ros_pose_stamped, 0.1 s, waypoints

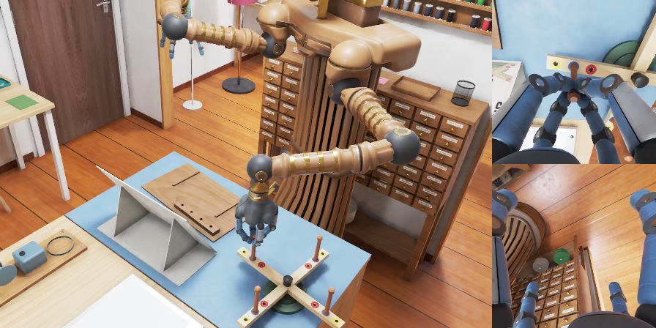R 321 -689 322, 1 0 -100, -78 -63 -1, 195, tips 0 -110 179, 109 0 179, 0 109 179, -109 0 179. L 619 492 154, 0 0 -100, -94 34 0, 6, tips 0 13 178, 13 1 178, 0 -13 179, -13 0 178. Base. Camera 1245 1352 1204, -45 -68 -58, -85 52 5
right_pose: {position: {x: 0.3207, y: -0.6887, z: 0.3218}, orientation: {x: -0.902, y: 0.431, z: -0.004, w: 0.002}}
right_gripper: {position: 0.1954}
right_thumb: {thumb_x: 0.0000, thumb_y: -0.1096, thumb_z: 0.1789}
right_index: {index_x: 0.1094, index_y: 0.0000, index_z: 0.1790}
right_middle: {middle_x: 0.0000, middle_y: 0.1094, middle_z: 0.1790}
right_ring: {ring_x: -0.1094, ring_y: 0.0000, ring_z: 0.1790}
left_pose: {position: {x: 0.6188, y: 0.4922, z: 0.1542}, orientation: {x: 0.573, y: -0.820, z: -0.001, w: 0.002}}
left_gripper: {position: 0.0063}
left_thumb: {thumb_x: 0.0000, thumb_y: 0.0129, thumb_z: 0.1780}
left_index: {index_x: 0.0133, index_y: 0.0007, index_z: 0.1776}
left_middle: {middle_x: 0.0004, middle_y: -0.0130, middle_z: 0.1785}
left_ring: {ring_x: -0.0127, ring_y: 0.0000, ring_z: 0.1781}
base: {forward: 0.0000, left: 0.0000, turn_left: 0.000}

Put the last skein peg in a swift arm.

right_pose: {position: {x: 0.3207, y: -0.6890, z: 0.3221}, orientation: {x: -0.902, y: 0.431, z: -0.004, w: 0.002}}
left_pose: {position: {x: 0.6191, y: 0.4923, z: 0.1548}, orientation: {x: 0.573, y: -0.820, z: -0.001, w: 0.001}}
left_gripper: {position: 0.0000}
left_thumb: {thumb_x: 0.0010, thumb_y: 0.0035, thumb_z: 0.1727}
left_index: {index_x: 0.0020, index_y: 0.0015, index_z: 0.1712}
left_middle: {middle_x: -0.0015, middle_y: 0.0002, middle_z: 0.1713}
left_ring: {ring_x: 0.0015, ring_y: 0.0008, ring_z: 0.1699}
base: {forward: 0.0002, left: -0.0001, turn_left: -0.001}
